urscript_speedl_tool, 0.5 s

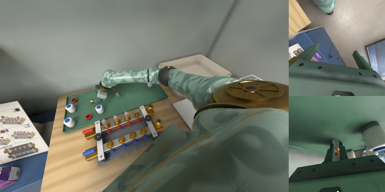R -302 488 378, -62 78 -10, 15 0 -99, 15. L -446 288 -273, -1 100 0, -31 0 -95, 110. Base. Head -42 50. Camera 1411, 0 77 64, 100 0 0

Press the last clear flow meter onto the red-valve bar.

speedl(in_tool([-0.027, -0.012, -0.079, -0.17, 0.23, -0.24]), a=5) # right
rq_move(232) # right
speedl(in_tool([0.000, 0.000, 0.000, 0.00, 0.00, 0.00]), a=5) # left
rq_move(0) # left
set_base([0.000, 0.000, 0.000])
set_head([0.00, 0.00])
